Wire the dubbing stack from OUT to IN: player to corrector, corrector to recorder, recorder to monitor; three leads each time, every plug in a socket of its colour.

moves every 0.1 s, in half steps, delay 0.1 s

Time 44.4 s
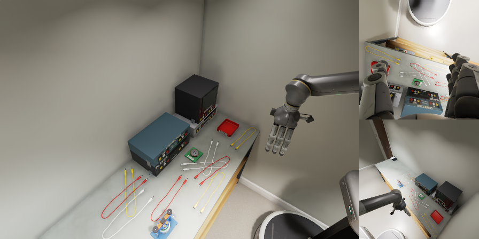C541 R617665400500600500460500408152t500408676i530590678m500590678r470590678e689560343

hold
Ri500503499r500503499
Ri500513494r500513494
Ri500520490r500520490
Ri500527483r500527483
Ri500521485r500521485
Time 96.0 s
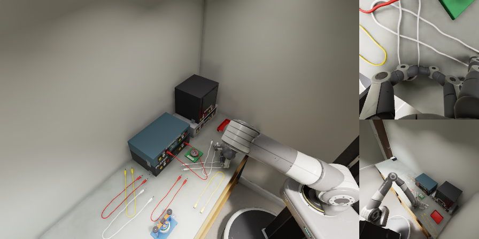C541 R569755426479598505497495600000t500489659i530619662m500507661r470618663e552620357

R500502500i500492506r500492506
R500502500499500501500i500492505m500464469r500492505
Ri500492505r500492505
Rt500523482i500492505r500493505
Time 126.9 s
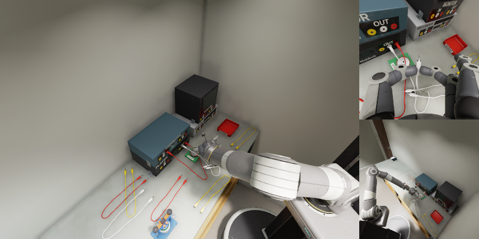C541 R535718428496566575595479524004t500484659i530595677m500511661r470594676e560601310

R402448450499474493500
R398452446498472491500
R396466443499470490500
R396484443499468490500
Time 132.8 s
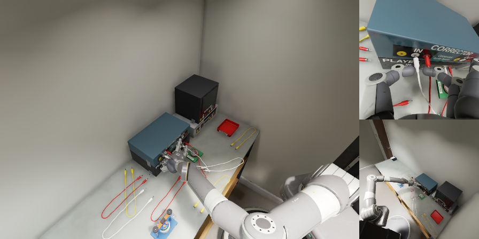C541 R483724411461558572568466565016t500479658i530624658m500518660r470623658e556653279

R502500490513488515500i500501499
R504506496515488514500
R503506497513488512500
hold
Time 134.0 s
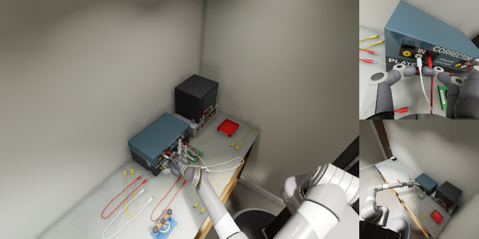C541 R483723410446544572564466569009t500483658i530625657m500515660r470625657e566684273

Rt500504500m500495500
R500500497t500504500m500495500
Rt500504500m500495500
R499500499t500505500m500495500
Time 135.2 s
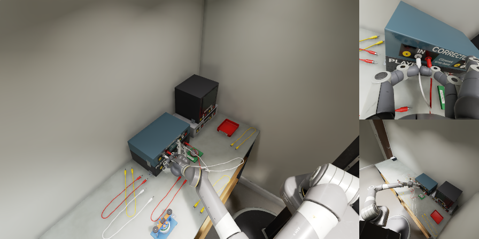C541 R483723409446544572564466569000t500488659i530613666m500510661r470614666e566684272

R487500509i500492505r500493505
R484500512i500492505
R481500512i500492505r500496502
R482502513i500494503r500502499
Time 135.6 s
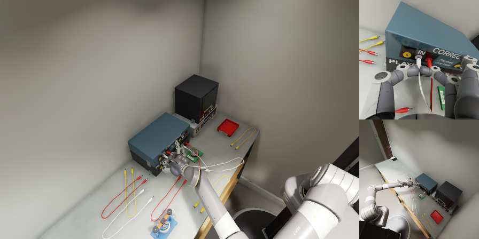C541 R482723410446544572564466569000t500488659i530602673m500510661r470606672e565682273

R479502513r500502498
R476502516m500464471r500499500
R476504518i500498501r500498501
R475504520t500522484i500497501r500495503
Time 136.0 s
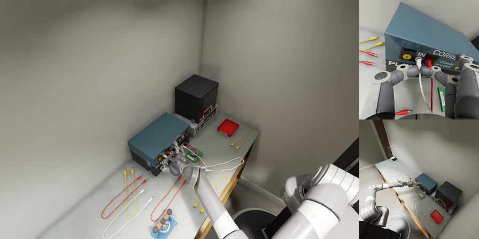C541 R481723410446544572564465569000t500488658i530597675m500511661r470605672e564682274

R475504520
hold
hold
R488504513t500521485i500501499m500463472r500500499
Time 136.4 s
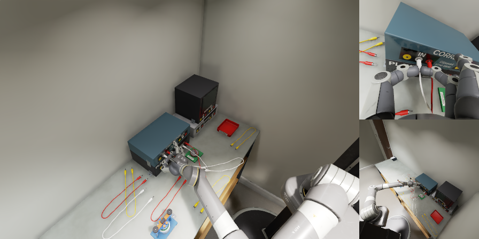C541 R481723410447544572564465569000t500488657i530594676m500512661r470601674e564682274

R498504507t500513490i500510495m500474482r500507496
R500502506t500499498i500517491m500494494r500515491
R502500506499502499500t500490501i500523486m500508499r500516489
R519484497493504495500t500489501m500511499r500512491e489448494
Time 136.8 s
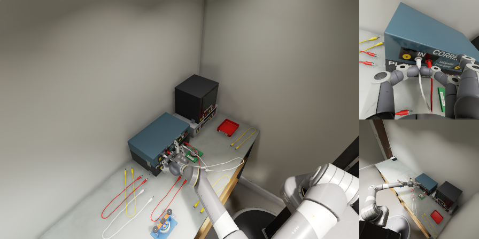C541 R481723411446544572564466569000t500486657i530607670m500510660r470611668e564682274

R542470492486506491500t500489502i500514489m500512502e485412489
R562468503476508482500t500495500m500505501e477404502
R578478521467510476500t500499500r500506495e466398525
R591486536461512471500
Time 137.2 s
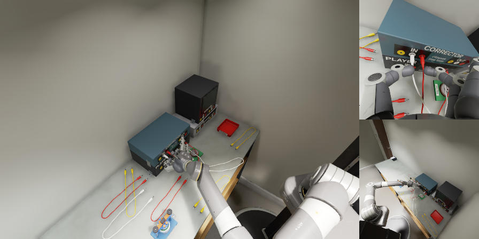C541 R489718410453555569564468569021t500477658i530622659m500521660r470615665e562668272

R605488548456510469500e448354586
R617492553458500471500r500505496
R621496555460488476500r500505496
R617500551467476484500r500505496
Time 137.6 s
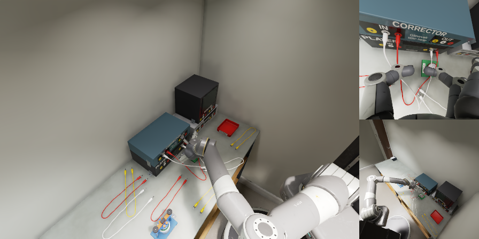C541 R515716420471583548560477577020t500477658i530624657m500521660r470619662e550634295

R608502543474468491500r500505496
R603506537479464495500e501418633
R604518530483458496500e508436635
R609530526486454494500r500502498
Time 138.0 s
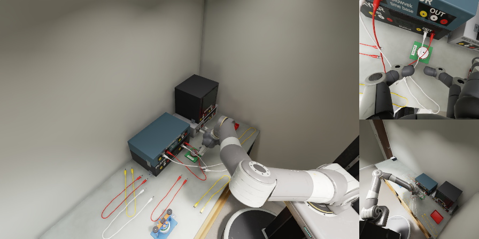C541 R536717427468591527541488590020t500477658i530624657m500521660r470623658e549618317

R611542519489450491500
R610554512492446488500
R607564503495444486500
R603568499499446484500e510522590
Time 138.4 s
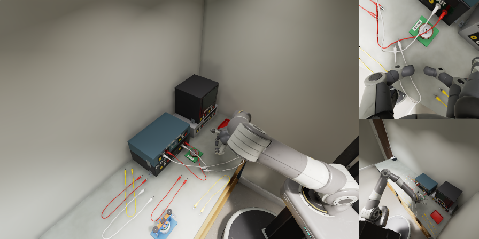C541 R562728431468595505499495600020t500477658i530624657m500521660r470623659e555610352

R591566494502452485500e505532565
R576558492502460487500e503532551
R556542493503470492500e501520531
R539530495503480495500
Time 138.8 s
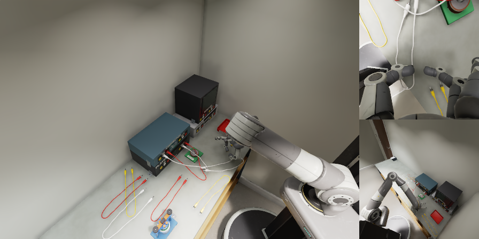C541 R581742430476597496464495593020t500477658i530624657m500521660r470623659e556616365

R520516496502490496500
hold
R500500500
hold
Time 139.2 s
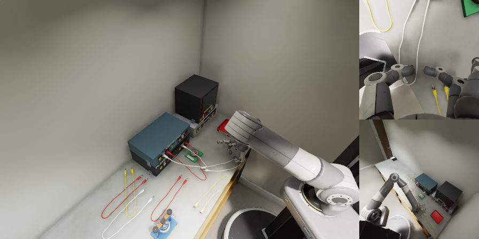C541 R585745429478598496458495591020t500477658i530624657m500521660r470623659e556617366

R500500500
R499512499
R499528496
R500536497501500499500
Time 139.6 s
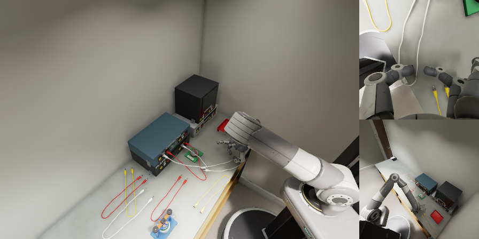C541 R585747429479598496458495591020t500477658i530624657m500521660r470623659e556618366

R501538499
R506534500
R505526503
R504514502
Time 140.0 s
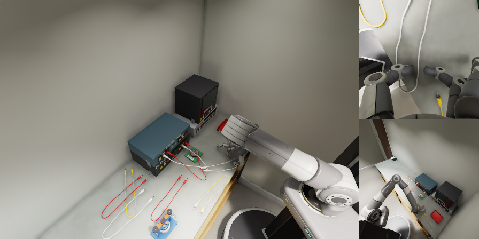C541 R586755429479598496458495591020t500477658i530624657m500521660r470623659e555624369

hold
hold
hold
Rt500504500m500495500r500502498
R501500501
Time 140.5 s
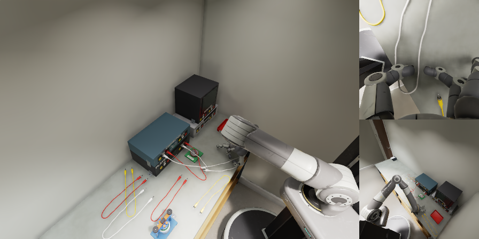C541 R586755429479598496458495591018t500478657i530624657m500520660r470623659e555625370

Rm500495500
Rt500503500m500495500
Rt500503500m500495500
R497500500t500503500m500495500
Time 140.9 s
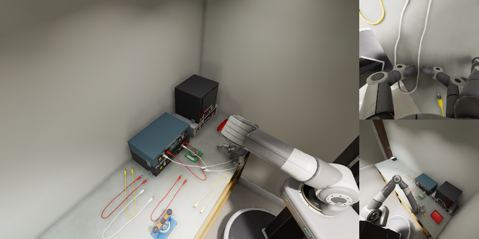C541 R586755429479598496458495591008t500482658i530624657m500513660r470622659e555625370

Rt500504500m500495500
Rt500504500m500495500
Rt500504500m500496500
Rt500504500
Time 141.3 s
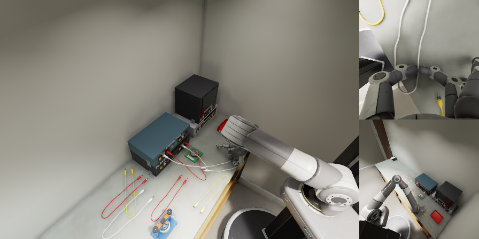C541 R586755429479598496458495591000t500486658i530624657m500508660r470622659e555625370

Rt500504500
Rt500499500
Rt500505497i500497503m500489494r500501499
Rt500510493i500494505m500482488r500497503
Rt500510494i500493506r500493506
Ri500492506m500483489r500491507
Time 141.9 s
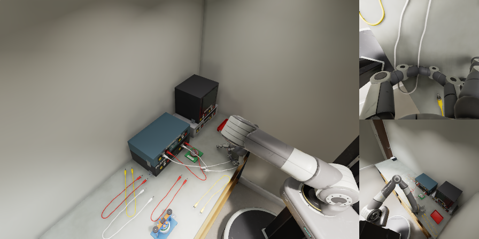C541 R586755429479598496458495591000t500488658i530622659m500507660r470621661e555625370

R500498500t500510494i500492506r500491507
R501498499t500511493i500492506m500481487r500492506
Rt500514491i500492505m500478484r500493505
R500500500t500516490i500492505m500474481
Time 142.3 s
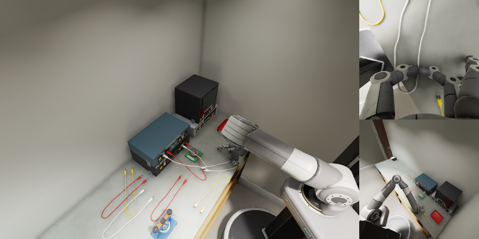C541 R586755429479598497458494591000t500488658i530612667m500507661r470615666e555625369

Rt500518488i500492505m500472478r500494504
Rt500520486i500492505m500468474
Rt500522483i500492504m500466470r500494504
R500500497i500495502r500494504
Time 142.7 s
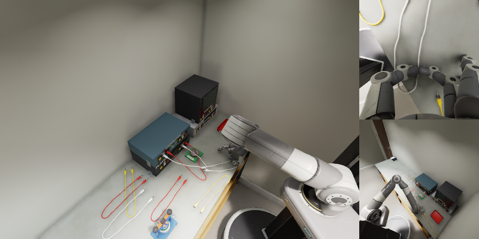C541 R586755429479598497458494591000t500488658i530601674m500506661r470613667e555625369

R503492497t500523483i500497501m500465470r500493504
R510476499499500501500i500497501
R522468504500498506500r500494504e516476515
R543470510501496510500t500521485i500496502m500467473r500492504
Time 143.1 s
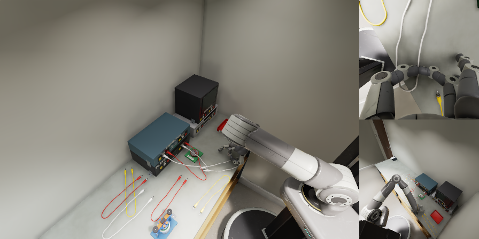C541 R587752429479598497458494591000t500489659i530597675m500507661r470606671e555622369

R559478512502496514500t500519486m500470476r500493504
R569484514503496516500t500521484i500499501m500467472r500497502
R566486517503494516500t500523482m500464468r500497501
R559488525504490513500r500499500
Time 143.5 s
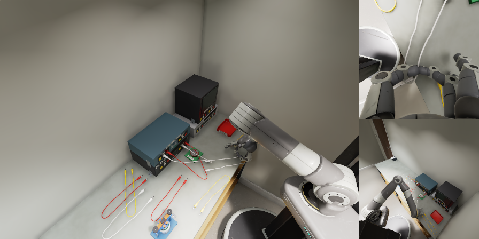C541 R598747431470595498456487589000t500489659i530593677m500506662r470600675e565616381

R555488537505486512500i500500499
R544490549505484509500r500498501e552504555
R535492557507482505500i500501499r500497501
R526496560507482505500
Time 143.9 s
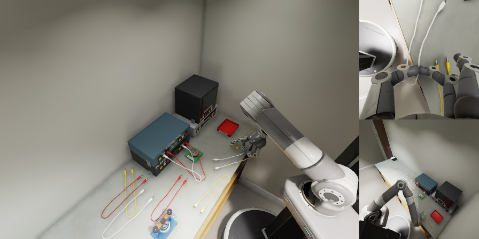C541 R611744441461592498448479583000t500489659i530593676m500506662r470597675e580615397

R519500563507482505500r500498501
R512504567507482505500t500523483m500465470r500499500
R500508567507484505500t500520486i500497502m500469475r500496502
R495512563505486503500t500517488i500493503m500473479r500493503e521532530
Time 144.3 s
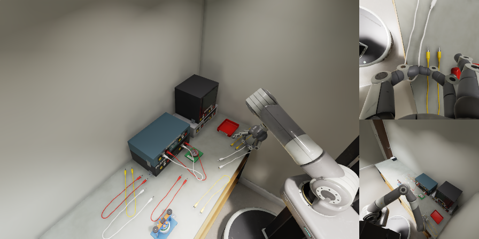C541 R614744453458591497438474574000t500489659i530594676m500506662r470595676e587618404

R492514558505486503500t500514491i500495502m500478484r500495502e515536526
R492512545505488503500t500512492i500499500m500480486r500499500
R494508529503492503500t500513491i500503499m500479485r500502499
R498502513501498501500i500504499r500504498
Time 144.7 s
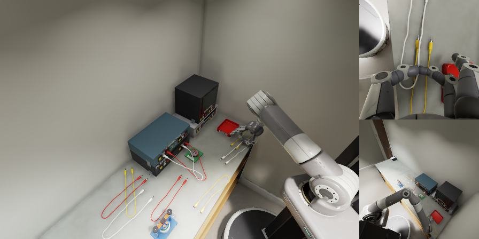C541 R612747466456590495431470566000t500488659i530590678m500506662r470590678e592625411

R500500503t500513492i500503499m500480486
Ri500502499r500503499
hold
hold
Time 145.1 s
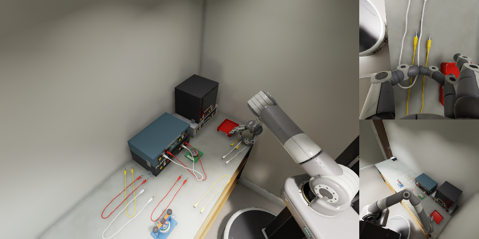C541 R612748467456590495431469565000t500488659i530593677m500506662r470594677e592625411

R500496500t500511493i500502499m500482488r500502499
R500492500t500498504i500512494m500498501r500512494
Rt500478513i500520488m500524512r500517491
R500498500t500465514i500524485m500537513r500521487
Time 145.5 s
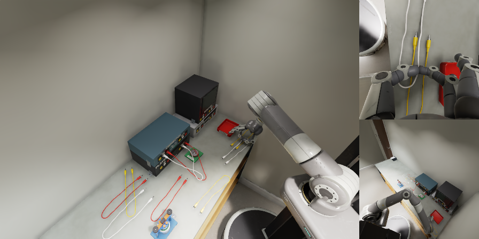C541 R612747467456589495431469565000t500487661i530601673m500507664r470601673e592624410

Rt500468510i500516489m500535510r500516489
Ri500511492r500514489
Ri500506495
R500498500m500504502
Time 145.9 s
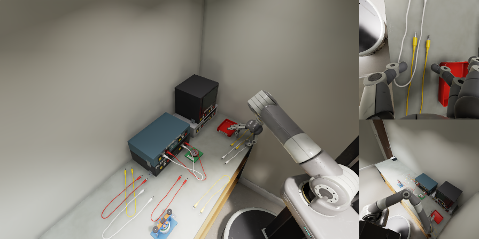C541 R612747467456589495431469565064t500455675i530621660m500543676r470620661e592625410

R500494500t500491500i500502498m500510502
R500486500t500483501m500518501
R500476500m500515500
R500468500
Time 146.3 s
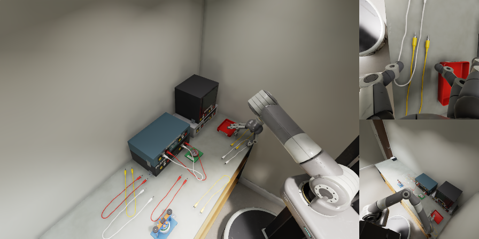C541 R612745467456589495431469565085t500445675i530624657m500554678r470624657e592623410

R500460500
R501456499
R501456499
R499456499e498476486
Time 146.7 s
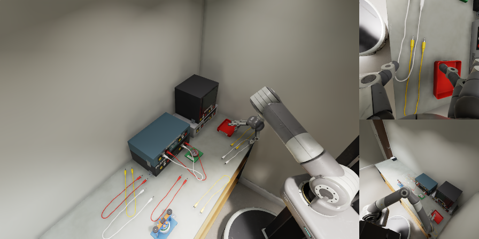C541 R612736467456590496431469565104t500436676i530625657m500563678r470624657e593616407

R499460501
R500468500
R500482500
hold
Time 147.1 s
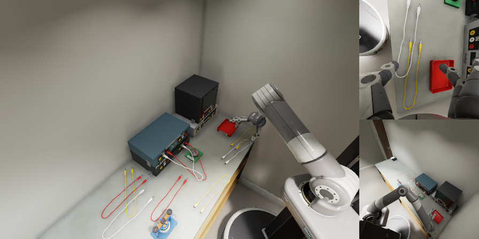C541 R612728467456590496431469565104t500435676i530625657m500563678r470625657e592612404

R500500500
hold
hold
R497502497t500502500m500499500
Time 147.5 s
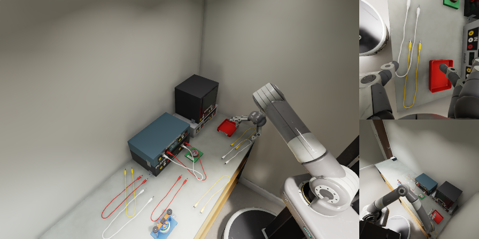C541 R612728467456590495431469565104t500435676i530625657m500563678r470625657e592612404

R483508481497496500500t500512500m500490500
R466514458494494502500t500513500m500487500
R447522435491492502500t500510500m500488500e467496475
R434526417490490504500m500488494e458496468
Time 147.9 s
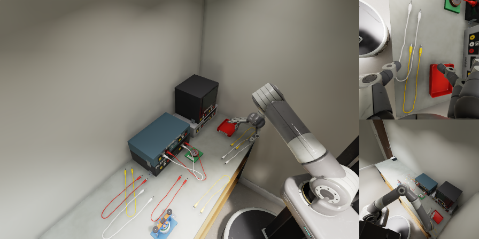C541 R609729463455589492430470564088t500444676i530625657m500555678r470625657e591611403

R430528407489488502500t500503500m500488489
R433524404487488503500t500505498m500486484
R438520400486488505500t500510490m500488488
R441518397484486503500t500512486m500489493e464494462
